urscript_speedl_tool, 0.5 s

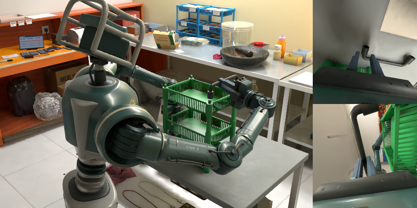R 249 484 1317, -66 -20 72, -13 98 16, 13. L 69 818 1616, 1 100 -1, 74 0 68, 32. Base. Camera 1726, -1 40 92, 100 1 0

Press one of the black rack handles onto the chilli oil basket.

speedl(in_tool([-0.001, 0.024, -0.004, -0.01, 0.00, -0.01]), a=5) # right
rq_move(255) # right
speedl(in_tool([0.000, 0.000, 0.000, 0.00, 0.00, 0.00]), a=5) # left
rq_move(181) # left
set_base([0.000, 0.000, 0.000])
